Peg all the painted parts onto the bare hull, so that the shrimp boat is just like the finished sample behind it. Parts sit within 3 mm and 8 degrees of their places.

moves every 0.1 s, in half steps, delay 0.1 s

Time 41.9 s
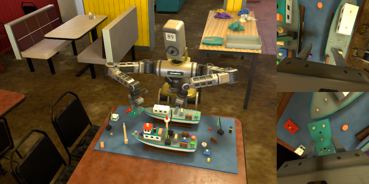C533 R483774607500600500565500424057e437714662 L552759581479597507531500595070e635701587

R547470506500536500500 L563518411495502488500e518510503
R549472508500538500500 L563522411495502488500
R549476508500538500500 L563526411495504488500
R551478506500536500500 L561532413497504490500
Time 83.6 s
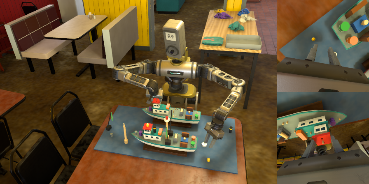C533 R519758615514587547404500528051e455709634 L591782520470595487457499590036e647722587

L495554466498496502500
L491534487
hold
hold
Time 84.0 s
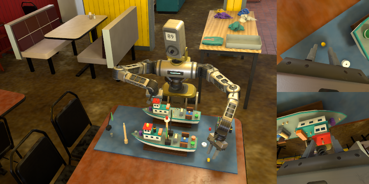C533 R519758614514587548404500528051e455709634 L592793511469594485453499588036e640729584

hold
hold
R500502500500498502500
R500504500498498502500e506492498
R502508500
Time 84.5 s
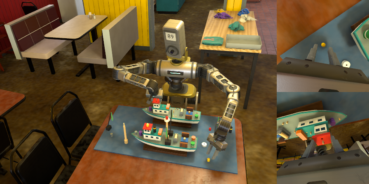C533 R519759615513587548404500527051e455709633 L592793511469594484453499588036e640729584

R502510500
R500512500
R500510500
R500514500
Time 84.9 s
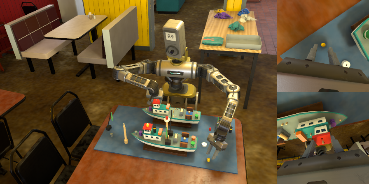C533 R519760614513587547404500527051e456708633 L592793511469594484453499588036e640729584

hold
R500500500
hold
hold
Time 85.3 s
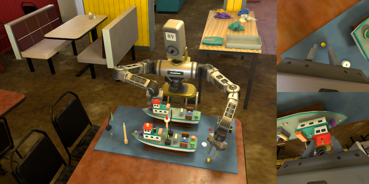C533 R519760614513587547404500527051e456708633 L592793511469594484453499588036e640729584

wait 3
R500502500
R498508500
R498512502
R498514502
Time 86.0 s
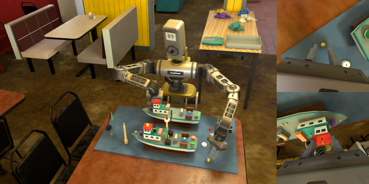C533 R519760614513587547404500527051e455709633 L592793511469594484453499588036e640729584

R500500500500500500500
hold
hold
L500498500
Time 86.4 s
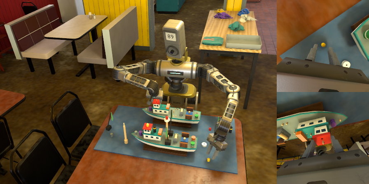C533 R519760614513587547404500527051e455709633 L592793511469594484453499588036e640729584

hold
hold
R500496500500500502500
R500494500
hold
